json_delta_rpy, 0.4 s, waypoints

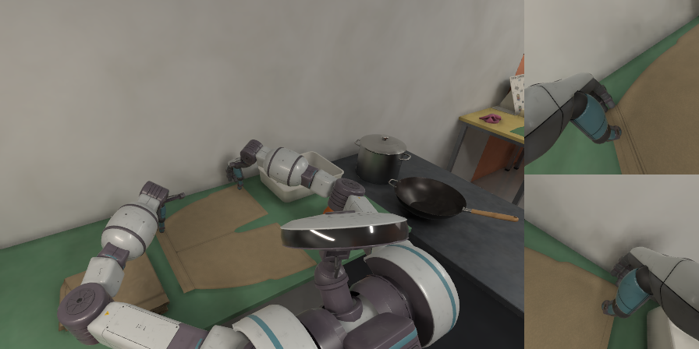R 1055 -211 49, 1 -1 -100, 100 1 1, 56, tips 22 25 153, 30 114 154, 6 90 154. L 948 203 39, -1 0 -100, -100 0 1, 46, tips 21 -25 153, 30 -91 154, 6 -91 154. Base. Camera -189 421 962, 72 -45 -53, -52 -86 3

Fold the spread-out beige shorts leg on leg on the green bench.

{"right": {"position": {"x": 0.0, "y": 0.1, "z": 0.0}, "rotation": {"roll": 0.7, "pitch": 0.2, "yaw": 0.0}, "grip": 0.40, "thumb": {"thumb_x": 0.0, "thumb_y": 0.4, "thumb_z": -0.2}, "index": {"index_x": 0.0, "index_y": -18.0, "index_z": -0.1}, "middle": {"middle_x": -0.1, "middle_y": 0.5, "middle_z": -0.2}}, "left": {"rotation": {"roll": 0.2, "pitch": -0.5, "yaw": 0.1}, "grip": 0.39, "thumb": {"thumb_x": 0.3, "thumb_y": -0.3, "thumb_z": 0.1}, "index": {"index_x": -0.2, "index_y": -0.3, "index_z": 0.0}, "middle": {"middle_x": 0.2, "middle_y": 0.0, "middle_z": 0.4}}, "base": {"forward": 0.2, "left": 0.5, "turn_left": 0.0}}
